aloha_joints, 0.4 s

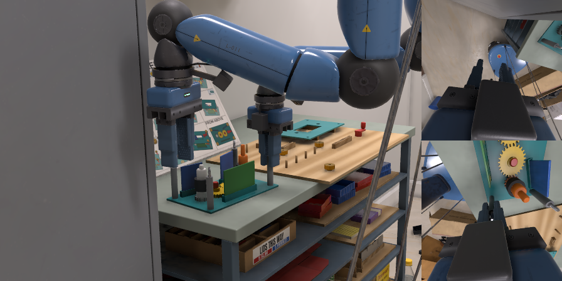R joints -22 -5 97 1 -92 -56, 382 -94 64, 0 1 -100, 98 -22 0, 13. L joints 14 -7 119 0 -112 -14, 370 289 173, 0 0 -100, 0 -100 0, 39. Torso joints 833. Base. Camera -204 1116 451, 51 -83 -24, -86 -51 -4
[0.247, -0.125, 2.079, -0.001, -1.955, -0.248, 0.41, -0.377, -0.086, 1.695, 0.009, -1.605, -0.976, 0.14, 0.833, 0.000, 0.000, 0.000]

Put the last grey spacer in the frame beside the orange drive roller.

[0.247, -0.125, 2.079, -0.001, -1.955, -0.247, 0.41, -0.377, -0.086, 1.695, 0.009, -1.605, -0.976, 0.53, 0.833, 0.000, 0.000, 0.000]
